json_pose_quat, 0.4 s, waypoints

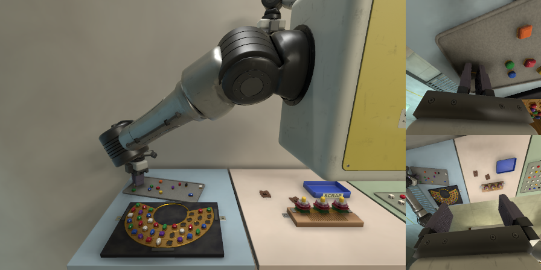R 525 46 569, 0 0 -100, 0 -100 0, 94. L 511 581 22, 0 0 -100, -71 -71 0, 13. Camera -340 317 456, 97 -2 -25, -2 -100 1
{"right": {"position": [0.525, 0.046, 0.569], "rotation": [0.000, -1.000, 0.000, 0.000], "gripper": 0.094}, "left": {"position": [0.511, 0.581, 0.022], "rotation": [0.002, 0.924, -0.384, 0.002], "gripper": 0.013}}

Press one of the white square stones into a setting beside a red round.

{"left": {"position": [0.501, 0.576, 0.047], "rotation": [0.001, 0.924, -0.383, 0.002], "gripper": 0.000}}
